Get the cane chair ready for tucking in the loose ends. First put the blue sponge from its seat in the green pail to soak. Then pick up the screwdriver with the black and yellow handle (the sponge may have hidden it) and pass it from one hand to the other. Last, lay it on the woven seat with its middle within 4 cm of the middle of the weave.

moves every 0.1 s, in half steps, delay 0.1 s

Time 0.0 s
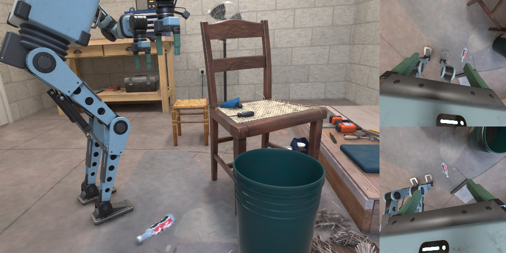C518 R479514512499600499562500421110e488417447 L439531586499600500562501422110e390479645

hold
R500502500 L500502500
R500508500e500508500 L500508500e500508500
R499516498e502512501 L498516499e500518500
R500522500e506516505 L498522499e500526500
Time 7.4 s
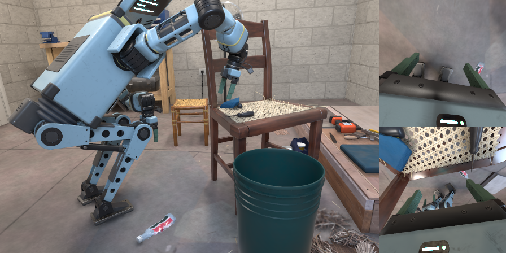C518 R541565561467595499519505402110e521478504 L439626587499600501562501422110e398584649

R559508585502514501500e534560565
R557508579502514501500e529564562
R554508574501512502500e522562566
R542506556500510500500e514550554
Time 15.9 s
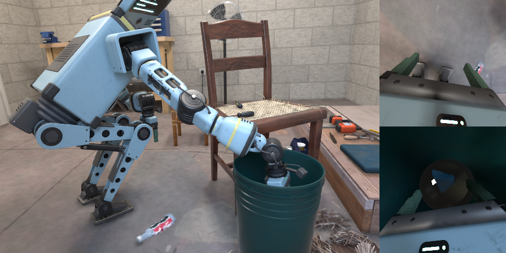C518 R576644442522597487449500414110e500557475 L439626587499600501562501422110e397584649

hold
hold
hold
hold
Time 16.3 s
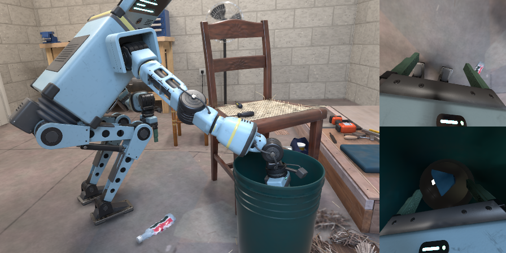C518 R576644442522597487449500414110e500557475 L439626587499600501562501422110e397584649

hold
hold
hold
hold
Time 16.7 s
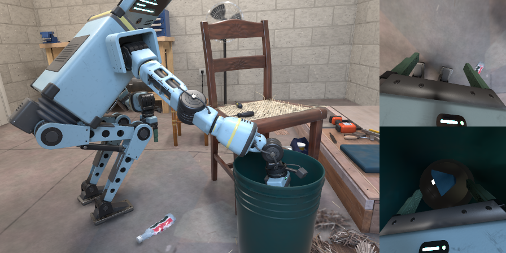C518 R576644442522597487449500414110e500557475 L439626587499600501562501422110e397584649

hold
hold
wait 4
R498480501
R494458502
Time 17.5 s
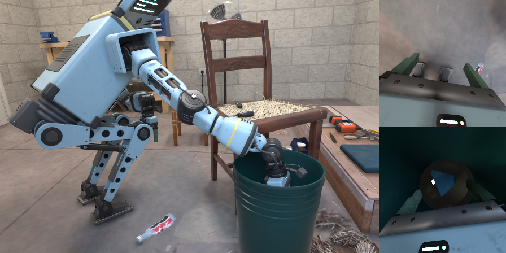C518 R576643442522597487449500414110e498557473 L439626587499600501562501422110e397584649

R490430503
R489412505
R488398508
R486394510
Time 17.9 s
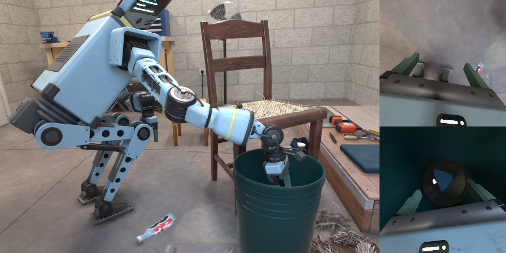C518 R574625444522597487449500414110e489548458 L439626587499600501562501422110e397584649

R488392508
R488394508500500500500
R487394512500498500500
R485396521500496500500
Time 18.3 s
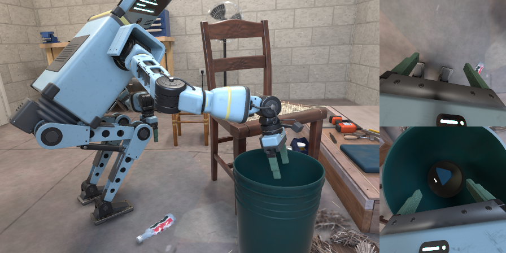C518 R571602446522597487450500414110e483539450 L439626587499600501562501422110e397584649

R486406538499488502500
R490414555497482505460
R493428573496476507460
R493442586496472507460
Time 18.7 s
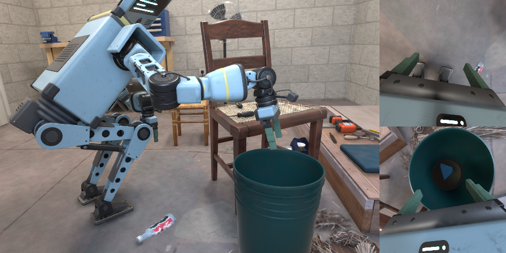C518 R569583458521597488461497408093e482536448 L439626587499600501562501422110e397584649

R493454596496466507462
R495462600496464507500
R495468602496464507500
R493470602497462509500
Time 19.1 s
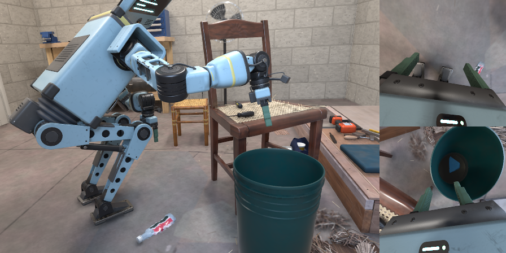C518 R567575479519598489486492401055e489530450 L439626587499600501562501422110e397584649

R494474606497458509500
R495478608498456507500
R494484606498456507500
R493486607498452507500
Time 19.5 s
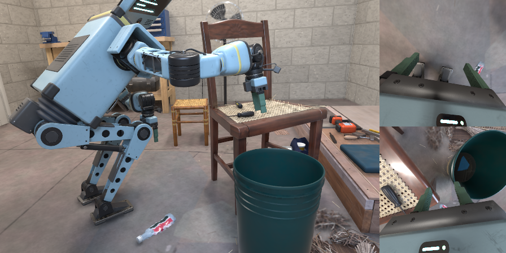C518 R566570502516598492519489402055e499519456 L439626587499600501562501422110e397584649

R493490609498450507500
R493494609498450507500
R495500608498448509500e552440562
R495502608500446508500e551446572
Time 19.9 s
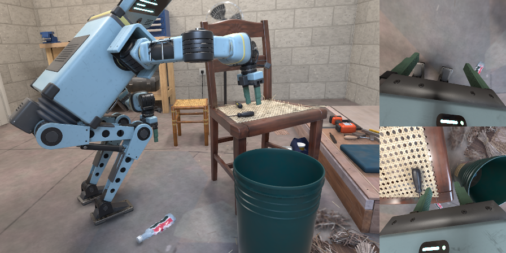C518 R565568525513599496554489417055e511504467 L439626587499600501562501422110e398584649

R493504609500444508500e546450576
R493500609500444506500e544460583
R493502609500446506500e538466585
R494504606500446506500e536474591
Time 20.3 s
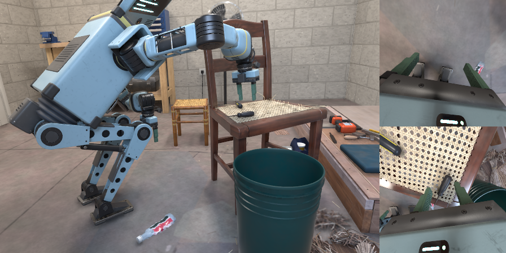C518 R563569549508600499584493446055e520494486 L439626587499600501562501422110e398584649

R494502606500446506500e532486593
R493504607500446506500
R493504602500448506500
R494502592499452504500
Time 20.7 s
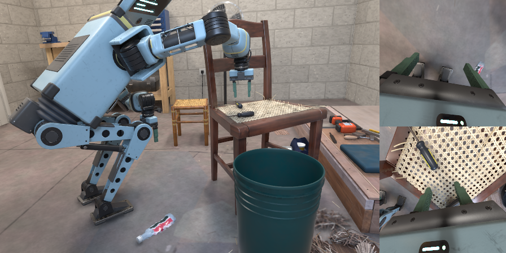C518 R561570572502600501599498484055e526492506 L439626587499600501562501422110e397584649

R495502573499462504500
R496500549499474502500
R499500523501486502500
hold
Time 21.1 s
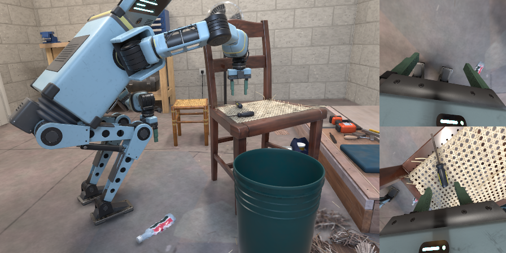C518 R560570584500600500600500505055e528493517 L439626587499600501562501422110e397584649

R502500499
hold
R500502500
R500516500
R502532499499502498500
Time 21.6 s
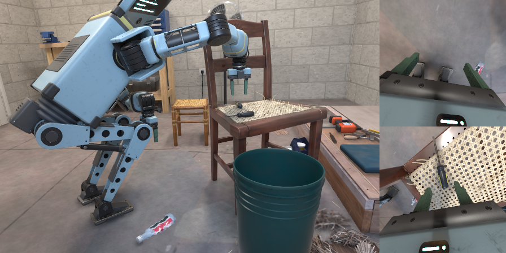C518 R561571584500600501600500505055e528493518 L439626587499600501562501422110e397584649

R504546501
R502554501500502500500
R501550502500502500500
R501542502
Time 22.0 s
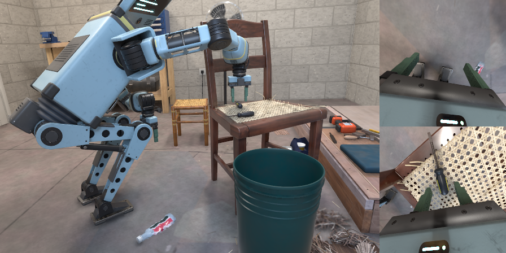C518 R561582584500600500600500503055e529498520 L439626587499600501562501422110e397584649

R501534502
R502530499500500500460
R500516500500500500460
R500504500500500500460
